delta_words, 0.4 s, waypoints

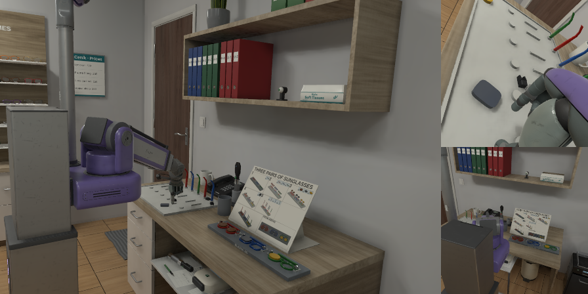R -232 562 1730, 0 100 -1, -12 1 99, 24, tips 15 18 122, 15 76 123, 7 37 86, -8 31 79, -18 32 70. Base. Camera 618, 1 15 99, 100 -4 0

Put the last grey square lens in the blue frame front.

R left 32 away 34 tipaway 1 cw 2 close 1t500500500i500500500m500500500r499500500l500500501 B500500500
